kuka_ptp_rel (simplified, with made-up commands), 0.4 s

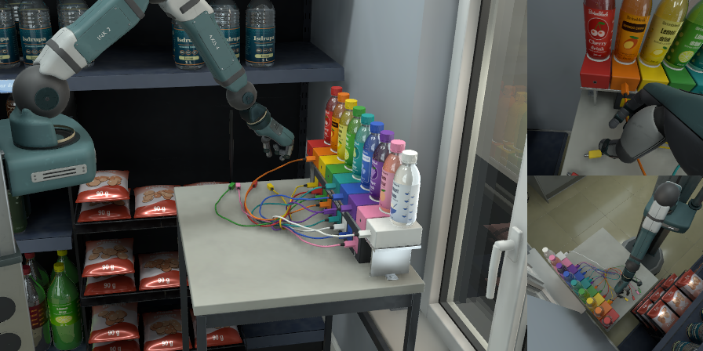R joints 0 44 105 -4 52, 664 40 113, 15 48 -87, 75 -62 -21, 11, tips 14 28 124, 15 65 126, 6 43 74. Torso joints 733. Base. Camera -174 -1384 752, 45 80 -39, 87 -48 1

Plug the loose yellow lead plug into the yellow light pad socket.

PTP_REL {A1 -1.13, A2 3.94, A3 -0.27, A4 -6.17, A5 -12.16}
GRIP(10.9)
